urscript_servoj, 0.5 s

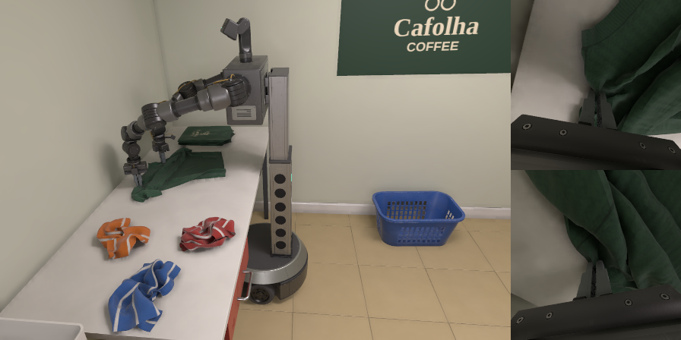R joints 74 -8 -113 38 -65 5 88, 594 -49 819, 0 -1 -100, -79 61 0, 4. L joints 79 12 -123 50 -56 13 -118, 625 233 819, 0 1 -100, -96 -30 0, 6. Torso joints 828. Base. Camera -231 1774 1723, 13 -88 -46, -99 -12 -4
servoj([1.2920, -0.1415, -1.9682, 0.6598, -1.1365, 0.0940, 1.5308]) # right
rq_move(246) # right
servoj([1.3766, 0.2068, -2.1429, 0.8655, -0.9718, 0.2198, -2.0568]) # left
rq_move(241) # left
set_torso([0.828])
set_base([0.000, 0.000, 0.0000])

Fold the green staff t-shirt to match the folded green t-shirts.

servoj([1.4622, 0.0058, -1.9023, 1.0763, -1.2285, 0.0543, 1.6021]) # right
rq_move(255) # right
servoj([1.5465, 0.3511, -2.0712, 1.2438, -1.0773, 0.1342, -1.9733]) # left
rq_move(238) # left
set_base([0.000, 0.000, 0.0001])
